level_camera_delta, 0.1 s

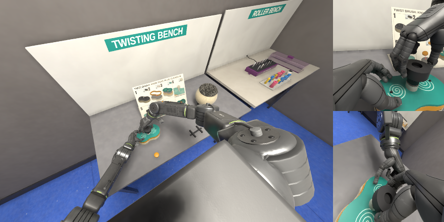R -134 685 373, 2 100 1, -89 2 -45, 50, tips 12 6 104, 20 68 106, 5 68 105, -8 34 55, -18 33 50. L -178 723 345, 56 70 44, 54 10 -84, 41, tips 14 -13 105, 20 -67 105, 5 -67 106, -8 -34 56, -17 -33 50. Base. Head -31 52. Camera 790, 0 79 62, 100 0 0

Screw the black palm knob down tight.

R499500500500575501484t501509500i500496499m500493499r500500499l500500500 L500509499499500501497t489499499i500500500m499504500r499500500l500500500 B500500500 E500500
